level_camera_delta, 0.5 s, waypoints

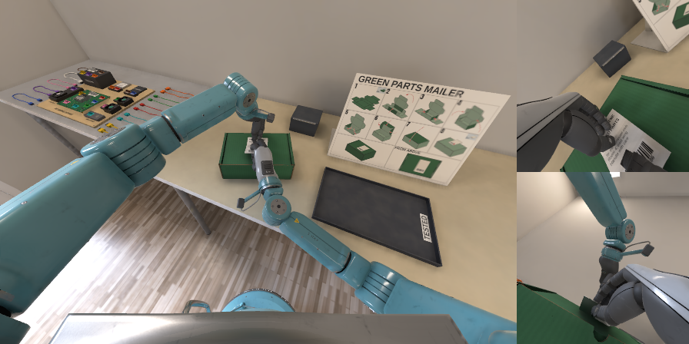R -14 409 410, -27 46 84, 6 -87 50, 6, tips 15 37 124, 21 56 125, 4 59 126. L -6 422 484, -5 99 -15, -32 -16 -93, 10, tips 15 -33 124, 21 -57 124, 4 -59 124. Base. Head 0 52. Camera 1319, 0 79 62, 100 0 0

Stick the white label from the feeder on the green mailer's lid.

R499500491500500500515t500490500i500506500m500504500 L499509498498500501507t500501500i501490503m500496502 B500500500
